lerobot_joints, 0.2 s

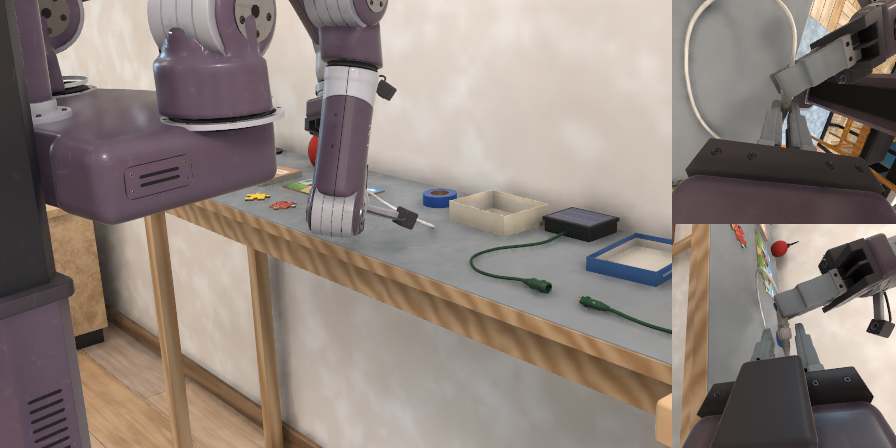R joints -10 48 69 81 -27 -99 -92, 429 -19 76, 79 60 -13, 16 0 99, 32. L joints -13 66 -12 95 26 53 86, 428 21 85, -38 -27 -89, -92 2 39, 12. Torso joints 739. Base. Camera -501 -925 413, 67 68 -29, 70 -71 -6
{"right_j1.pos": -10.5, "right_j2.pos": 47.7, "right_j3.pos": 68.6, "right_j4.pos": 81.5, "right_j5.pos": -27.0, "right_j6.pos": -98.6, "right_j7.pos": -92.2, "right_grip.pos": 34, "left_j1.pos": -13.4, "left_j2.pos": 66.1, "left_j3.pos": -12.3, "left_j4.pos": 95.2, "left_j5.pos": 26.1, "left_j6.pos": 52.7, "left_j7.pos": 85.7, "left_grip.pos": 13, "t1.pos": 738.5, "forward.pos": 0.0, "left.pos": 0.0, "turn_left.pos": 0.0}

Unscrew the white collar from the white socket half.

{"right_j1.pos": -10.0, "right_j2.pos": 43.5, "right_j3.pos": 66.9, "right_j4.pos": 86.6, "right_j5.pos": -27.4, "right_j6.pos": -91.9, "right_j7.pos": -87.1, "right_grip.pos": 34, "left_j1.pos": -13.7, "left_j2.pos": 63.9, "left_j3.pos": -11.6, "left_j4.pos": 98.5, "left_j5.pos": 27.2, "left_j6.pos": 48.1, "left_j7.pos": 83.8, "left_grip.pos": 0, "t1.pos": 738.6, "forward.pos": 0.0, "left.pos": 0.1, "turn_left.pos": 0.0}
